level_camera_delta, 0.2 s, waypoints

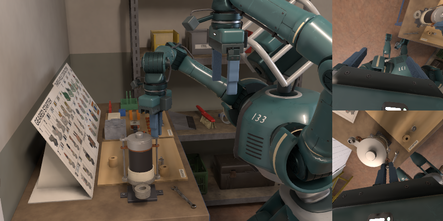R -34 416 1049, 0 100 0, 52 0 86, 9. L 127 208 825, 0 100 0, -14 0 99, 110. Base. Camera 625, 0 32 95, 100 1 0

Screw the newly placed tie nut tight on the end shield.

R500500500500550500491 L500500500 B500500500
